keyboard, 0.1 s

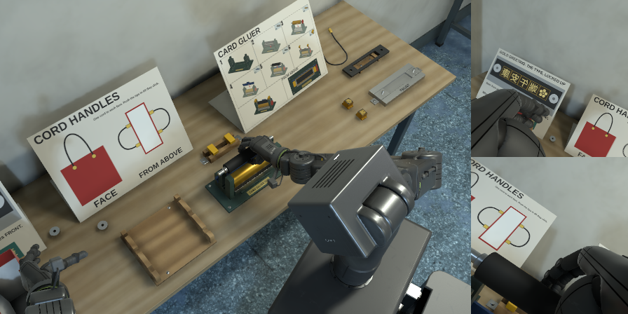R 37 1159 811, -47 83 29, -54 -53 65, 26, tips 13 19 104, 21 58 105, 6 58 105, -9 35 47, -18 35 43. L -329 854 372, 23 57 79, 97 -16 -16, 81, tips 13 10 103, 18 -89 104, 3 -89 105, -11 -90 102, -24 -88 86. Base. Camera 1303, 0 82 57, 100 0 0

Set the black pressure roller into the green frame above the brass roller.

R> d1 f1 w1 x15
